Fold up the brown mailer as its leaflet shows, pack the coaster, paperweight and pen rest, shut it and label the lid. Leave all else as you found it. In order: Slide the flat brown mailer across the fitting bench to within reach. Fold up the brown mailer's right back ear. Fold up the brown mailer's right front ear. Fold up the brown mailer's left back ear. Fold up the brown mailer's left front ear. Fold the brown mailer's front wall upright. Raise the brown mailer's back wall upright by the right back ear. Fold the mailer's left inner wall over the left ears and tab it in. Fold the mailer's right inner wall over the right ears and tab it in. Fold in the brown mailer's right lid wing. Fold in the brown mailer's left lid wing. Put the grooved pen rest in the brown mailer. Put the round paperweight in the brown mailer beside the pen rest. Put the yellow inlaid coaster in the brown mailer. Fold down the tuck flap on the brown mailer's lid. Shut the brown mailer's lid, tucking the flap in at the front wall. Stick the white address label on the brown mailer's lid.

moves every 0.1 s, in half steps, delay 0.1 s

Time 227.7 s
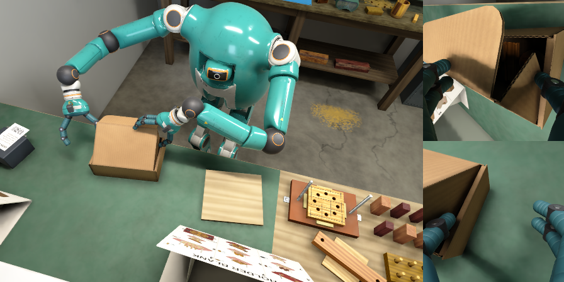C553 R394712409521571433404500471095t500443646i512556647m488556646e399682521 L457705411433574506572566478102t500560646i512441647m488441647e566685395

R473470549500502500500 L508510495520518505500
R488456576506512501500 L509508493516512509500
R512448590511524502500 L509510496509502512500
R539444583512528503500e492420588 L508506495510492515500t500503500i500504501
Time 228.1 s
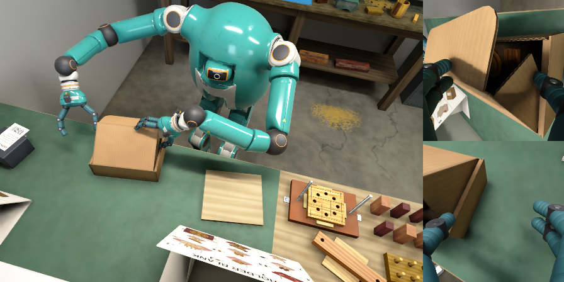C553 R390707419518572433403500475095t500443646i512556647m488556646e397677530 L458706411432571518567571479099t500558646i512442647m488441647e569687396

R565452566515528502500 L507506492512484514500
R590464537513526501500 L502506489513474505500t500505499i500504501
R607476507511522502500 L495510488511468493500t500506499i500505501
R612482492511520502500 L489514487507470481500t500507499i500506501
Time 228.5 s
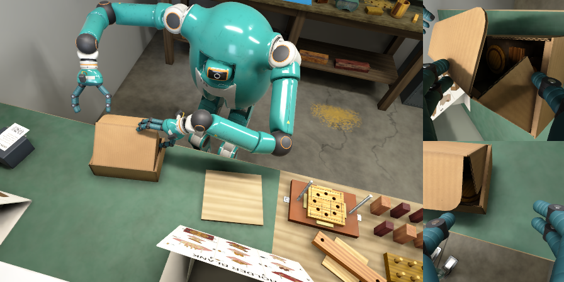C553 R403696434502579438400499495095t500443646i512556647m488556646e396661544 L459705409424564515563577491099t500557646i512440647m488441647e574692398

R613486485511518502500 L487516487505474475500t500508499
R613498478506514501500 L491514492504484481500i500506501
R606510474504508500500 L498510496502492492500i500506501
R588516477 Lt500499500
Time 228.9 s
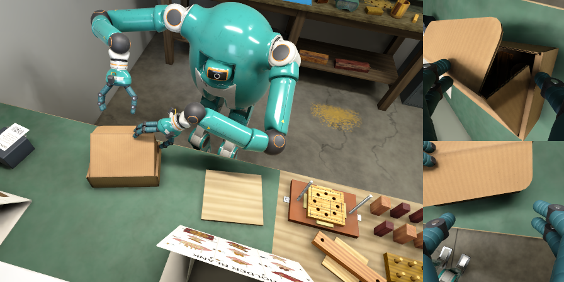C553 R428694432493582444400497508095t500443646i512556647m488556646e395665526 L457708407432573504573568505104t500562645i512442647m488441647e568689397

R564518482 Lt500497500
R532514489
Li500503500
R500500500
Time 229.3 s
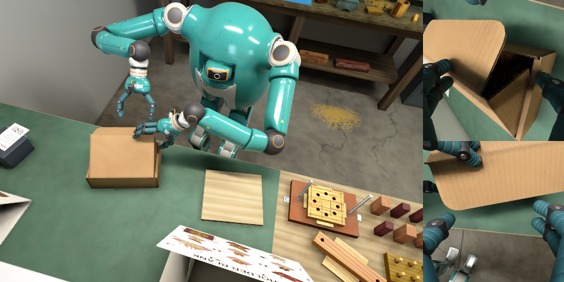C553 R443697428492583445401497510095t500443646i512556647m488556646e398672511 L457708407432573504573568506102t500561645i512442647m488441647e567689397

hold
L499500497501504498500i500502500
R499502495500498500500 L498496487502518497500
R495504488500494500500 L497490477503532495500i500501500
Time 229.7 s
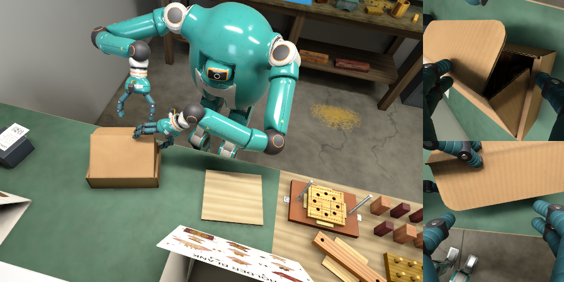C553 R443697428492583445400497509095t500443646i512556647m488556646e398672511 L457708407433574506574567504101t500561645i512443647m488441647e567689397

R496504484498492499500 L493488473502542501500
R495502481498490499500 L490492473500544507500
R495502481500490500500 L492498486501526510500i500501500
R495500481500490500500 L497504498500508507500i500500501
